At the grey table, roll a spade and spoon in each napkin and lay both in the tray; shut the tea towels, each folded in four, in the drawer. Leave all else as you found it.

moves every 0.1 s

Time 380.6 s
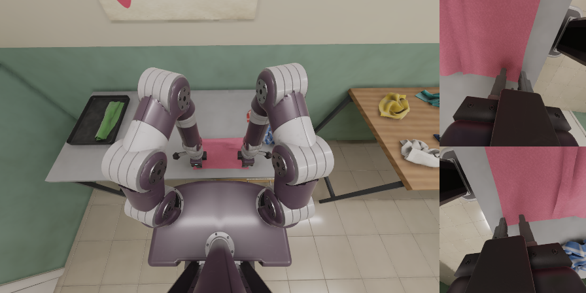C562 R532683320500600501500499600028e533556316 L473683320500600500500500400028e470556312 E500562

L500499498500500500500
L500499499
hold
hold
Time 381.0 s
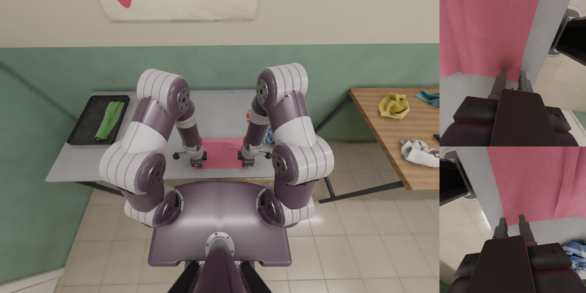C562 R533683320500600500500500600028e534556317 L473683320500600500500500400028e470556312 E500562

R499502499 L499502499
R499504498 L499504498
R500506498 L500506498e502506505
R500508498 L500508498e502507508
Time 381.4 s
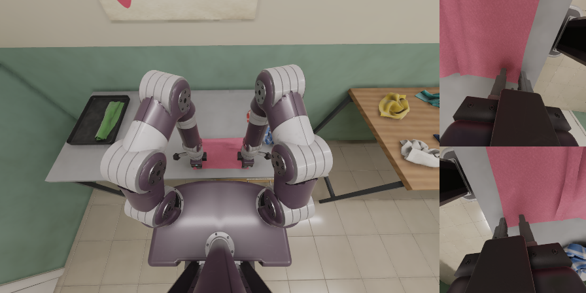C562 R532685320500600500500500600028e533558318 L473685320500600500500500400028e471558313 E500562

R500508497 L499508498e502508508
R500508497 L499508498e501508508
R500506498 L499507498
R500505498 L499505498
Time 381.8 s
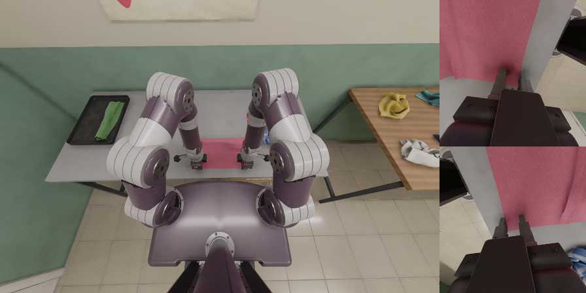C562 R532688319500600500500500600028e532561320 L473689319500600500500500400028e472561317 E500562

hold
hold
hold
hold
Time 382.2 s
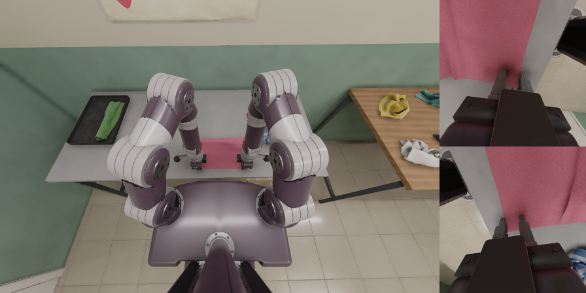C562 R532689319500600500500500600028e532562321 L473689319500600500500500400028e472562317 E500562

R500501499500500500493 L500501500500500500494
R500501500500500500490 L500501501500500500488
R500501502
R500501502500500500492 L500501502500500500493
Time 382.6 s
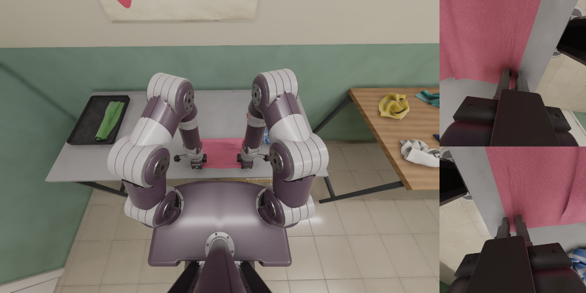C562 R532689320500600500500500600010e532562321 L473689320500600500500500400009e472562317 E500562

hold
R500502501500500500497 L500501502501500500497
R500502502
R500501502500500500495 L500501502500500500495
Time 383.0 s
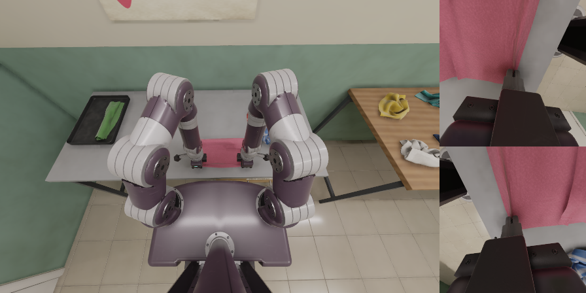C562 R532689321500600499500501600002e532562321 L473689321500600500500500400002e471562318 E500562

hold
R500501501 L500501502
R500501501
hold
